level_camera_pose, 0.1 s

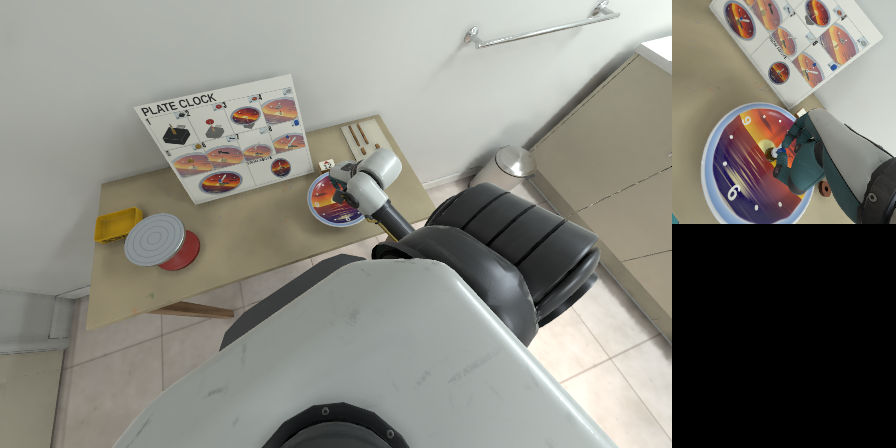R 16 582 376, 0 100 0, -65 0 76, 2, tips 18 33 107, 19 56 108, 6 44 65, -10 42 57, -22 41 52. Base. Head -35 65. Camera 1505, 0 91 42, 100 0 0
R504645344500600500435500576002t500500500i500500500m500500500r500500500l500500500 B500500500 E500500

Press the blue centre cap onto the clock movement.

R504646344500600500435500576000t500503498i501495497m500500501 E501500
